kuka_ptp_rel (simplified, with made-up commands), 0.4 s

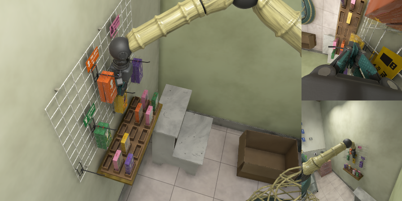R joints 122 26 32 71 133 63 124, 933 -302 369, 6 -1 -100, 97 -23 6, 1. Torso joints 782. Base. Camera 740 496 1301, 5 -62 -78, -100 -8 0

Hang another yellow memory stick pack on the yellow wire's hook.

PTP_REL {A1 0.07, A2 0.07, A3 -0.03, A4 0.22, A5 -0.05, A6 -0.15, A7 0.08}
GRIP(15.6)
